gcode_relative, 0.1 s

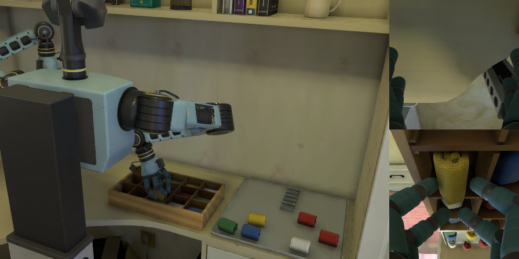R 299 -136 85, 0 -43 -91, 100 0 0, 31, tips 19 -23 131, 19 24 131, -19 12 128, -19 -12 128. L 311 342 394, 0 0 -100, 0 -100 0, 112, tips 19 66 131, 19 -66 131, -19 -66 131, -19 66 131. Base. Camera -772 -703 808, 86 36 -37, 40 -92 3

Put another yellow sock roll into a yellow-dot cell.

T1 G91 G1 X-0.4 Y0.1 Z-0.3 A0.0 B0.0 C0.0 S35.6
T1 M100 (thumb) 0.0 -1.8 0.0
T1 M100 (index) 0.0 1.6 0.0
T1 M100 (middle) 0.0 2.7 0.1
T1 M100 (ring) 0.0 -2.6 0.0
